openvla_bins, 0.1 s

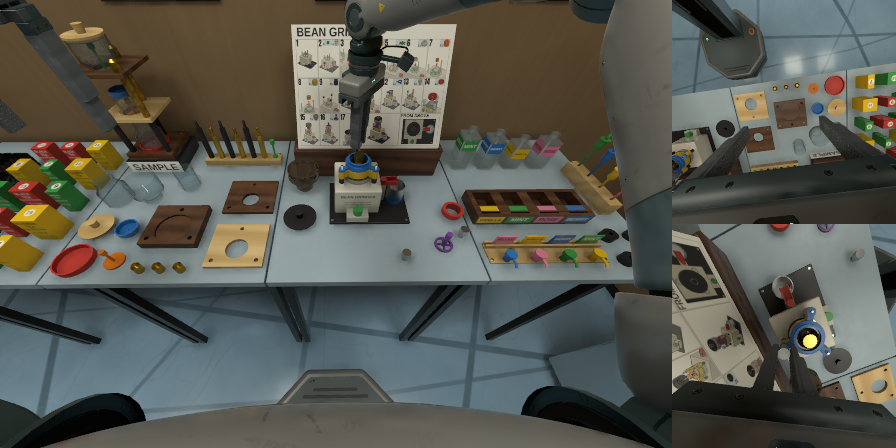R 58 -220 644, 0 62 79, -53 67 -52, 21. L -412 -152 362, 0 62 79, -100 1 -1, 128. Base. Camera 544, 0 -61 -79

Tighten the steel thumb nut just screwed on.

128 128 128 128 128 128 71 128 128 128 128 128 128 255 128 128 128
